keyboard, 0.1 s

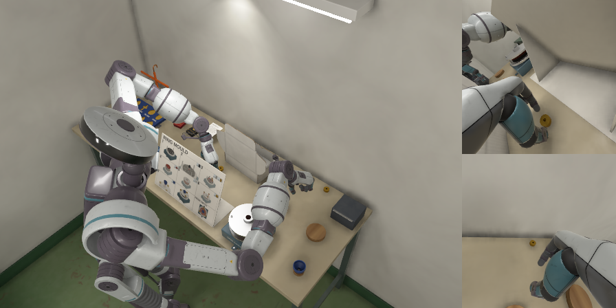R 264 1541 1219, -2 100 9, 98 1 17, 23, tips 21 27 153, 22 88 155, 8 54 93. L -172 1594 1406, 0 100 0, -49 0 87, 25, tips 21 -26 153, 22 -89 155, 9 -54 93. Base. Camera 2440, -3 72 69, 100 4 0

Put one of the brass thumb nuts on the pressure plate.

R> d21 f7 w10 q1 z2
